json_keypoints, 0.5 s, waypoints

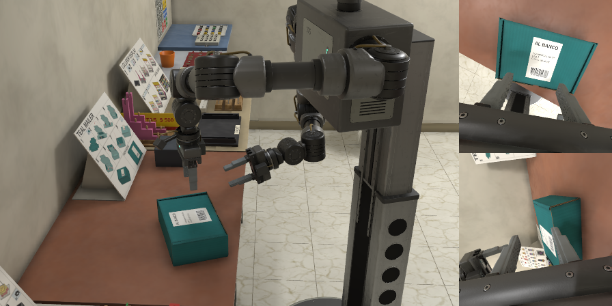R 346 -128 133, 96 6 -26, -26 -2 -96, 50. L 490 0 212, 0 0 -100, 6 -100 0, 70. Camera 680 1389 1006, -19 -87 -45, -98 22 -1
{"right": {"points": [230.0, -135.2, 164.8, 354.8, -127.7, 167.2, 336.4, -128.9, 99.4]}, "left": {"points": [490.2, -0.1, 332.2, 492.3, -44.8, 212.1, 487.2, 45.3, 212.4]}}

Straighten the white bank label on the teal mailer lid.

{"done": true}
